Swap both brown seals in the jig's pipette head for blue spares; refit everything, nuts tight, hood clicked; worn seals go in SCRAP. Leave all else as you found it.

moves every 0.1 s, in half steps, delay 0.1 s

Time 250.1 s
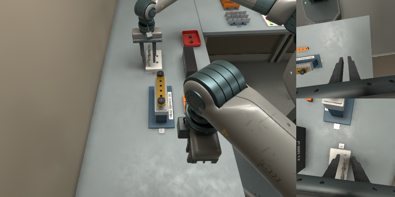C552 R492664437500600499400500501041e560592489 L522622297500600500499500400016e578567234

R503498499
hold
hold
R504498497
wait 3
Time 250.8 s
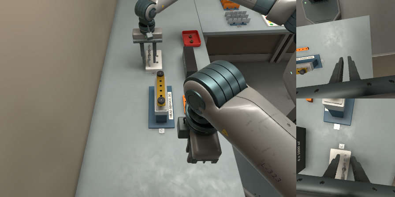C552 R492664436500600499400500501041e560592489 L522622297500600500499500400016e578567234

R503498499500500500460
hold
hold
R502498501
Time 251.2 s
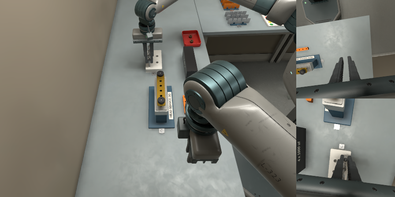C552 R492664436500600499400500501014e560592489 L522622297500600500499500400016e578567234

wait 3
R502490501
R502454501
R501412498
R503376495
R505362487
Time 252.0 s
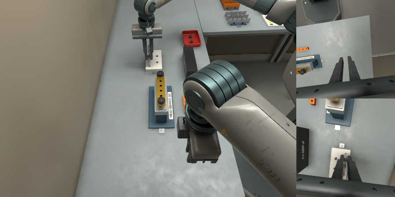C552 R492656436500600499400500501014e560590489 L522622297500600500499500400016e578567234

R507362470
R510368453
R515382426
R519400406
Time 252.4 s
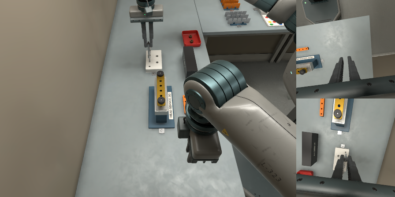C552 R493634431500600499400500501014e560579485 L522622297500600500499500400016e578567234

R525426384
R527450371e473460417
R528472365
R528486360
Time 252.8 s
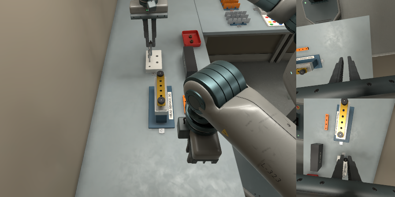C552 R497622409500600500400500501014e555569470 L522622297500600500499500400016e578567234

R529494359
R529496359
R529498359
R527502362
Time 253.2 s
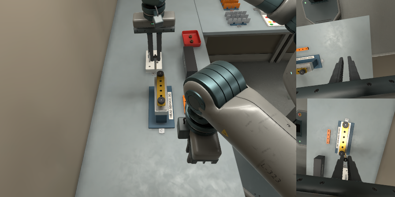C552 R501621389500600500400500501014e552568459 L522622297500600500499500400016e578567234

R525520379
R520542404
R514556441e484524459
R508558473
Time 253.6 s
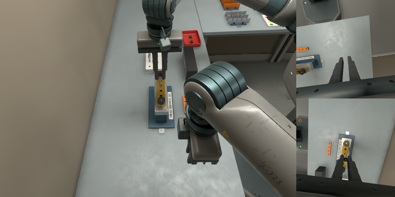C552 R504625369500600500400500501014e548568443 L522622297500600501499501400016e578567234

R504542493
hold
hold
hold
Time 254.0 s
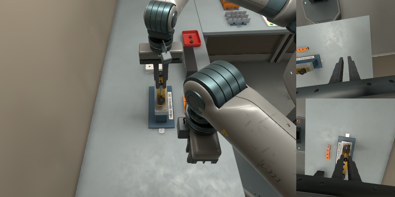C552 R505632367500600500400500501014e546571442 L522622297500600500499500400016e578567234

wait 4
R503498504
R502498505
hold
hold
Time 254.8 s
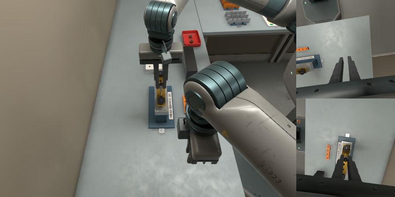C552 R505632367500600500400500501014e546571442 L522622297500600501499501400016e578567234

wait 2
R504500502
R504502502
R504510502
R504518502
